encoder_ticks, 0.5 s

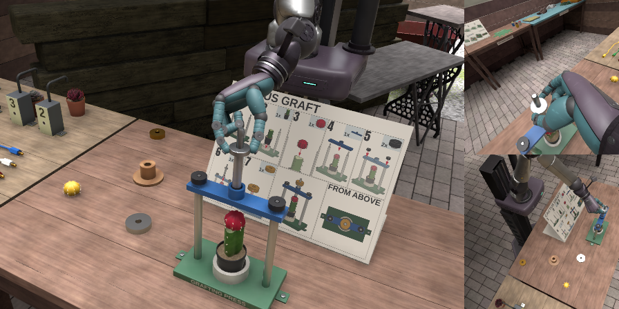R joints 1 26 22 122 60 -39 20, 581 92 1121, 62 38 -68, 51 -86 -1, 18, tips 14 23 124, 15 67 125, 7 45 63, -10 43 56, -22 42 51. Torso joints 813. Base. Camera 1140 333 1479, -78 -35 -52, -44 90 5
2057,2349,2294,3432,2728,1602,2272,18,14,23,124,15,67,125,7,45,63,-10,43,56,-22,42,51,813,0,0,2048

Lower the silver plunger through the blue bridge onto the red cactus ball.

2056,2379,2294,3434,2689,1579,2311,3,16,41,120,17,51,120,7,45,63,-11,42,56,-21,41,51,813,0,0,2048
